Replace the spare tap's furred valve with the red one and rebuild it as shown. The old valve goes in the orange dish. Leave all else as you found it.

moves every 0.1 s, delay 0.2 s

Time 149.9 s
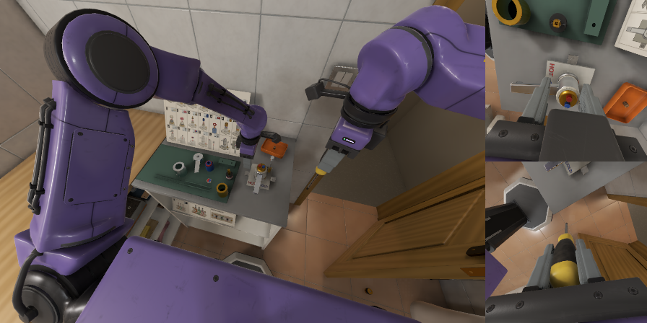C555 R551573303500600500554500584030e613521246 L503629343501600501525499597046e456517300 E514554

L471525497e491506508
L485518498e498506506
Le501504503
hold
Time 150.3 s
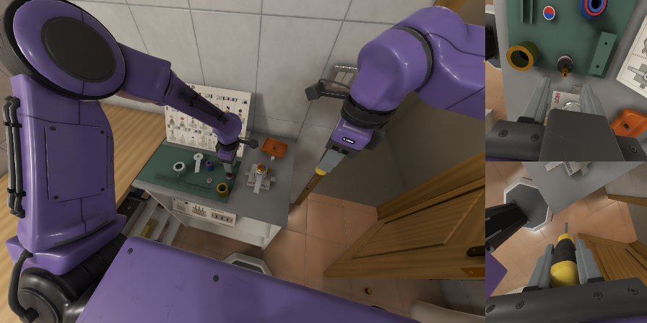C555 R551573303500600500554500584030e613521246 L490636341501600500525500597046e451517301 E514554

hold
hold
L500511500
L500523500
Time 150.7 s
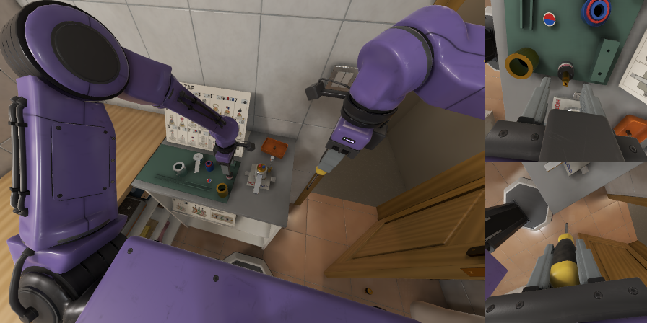C555 R551573303500600500554500584030e613521246 L488638341500600500525500597046e451518302 E514554

L500536500
L500541500
L500541500e514525518
L499538499e512524516
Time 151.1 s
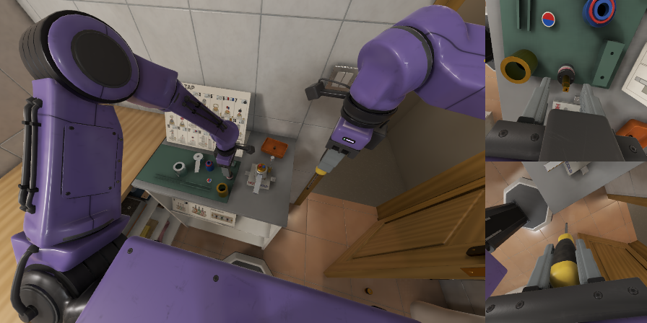C555 R551573303500600500554500584030e613521246 L488643341500600500525500597046e454521304 E514554

L500526499e508517511
L500514499501500500480e505510505
Le502503501
L500501500
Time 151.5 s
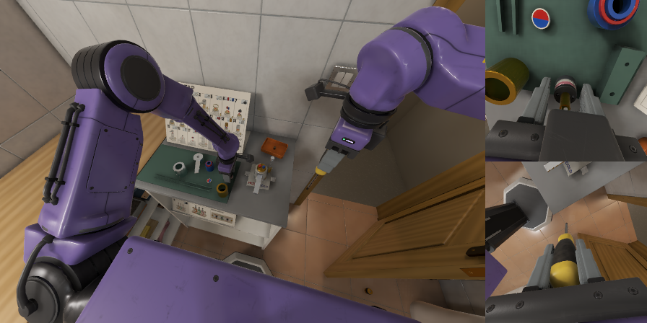C555 R551573302500600500554500584030e613521246 L488656341500600500525500597046e458529309 E514554

hold
L500498500
L501488500500499500493
L504473500500499500504
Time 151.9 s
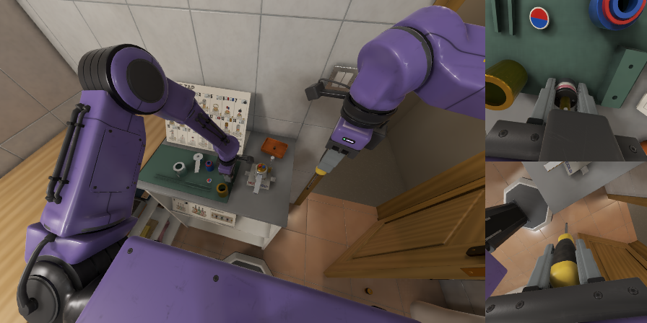C555 R551573303500600500554500584030e613521246 L488657341500600500525500597032e458530310 E514554

L516455501
L529443501
L548443502
L562450503e519490486
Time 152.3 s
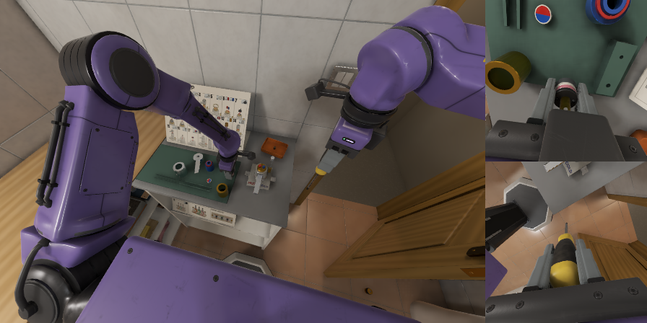C555 R551573302500600500554500584030e613521246 L490648341500600501524499597032e457525307 E514554

L572466504499500500500e530504494
L574482504e536515500
L560498503
L542508502
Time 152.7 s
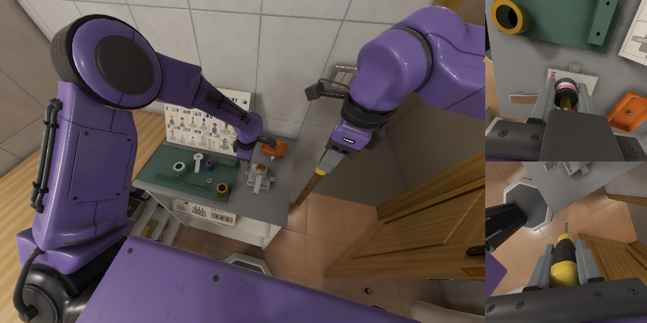C555 R551573303500600500554500584030e613521246 L509633343499600500524500597032e462520302 E514554

L522510501
hold
L503503500
hold
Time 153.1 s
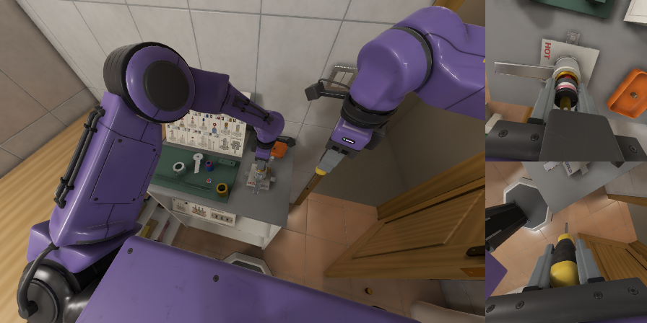C555 R551573303500600500554500584030e613521246 L522635343500600500524500597032e471526302 E514554

L500500500
hold
L500501500
L499503500
L499506500
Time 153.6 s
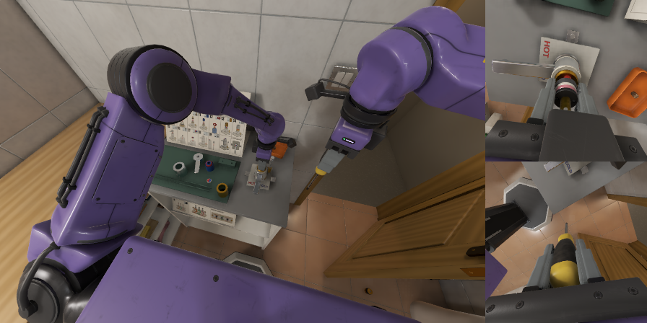C555 R551573303500600500554500584030e613521246 L523635343500600500524500597032e472527303 E514554

L499507500
L500507500
L500505500
L500503500
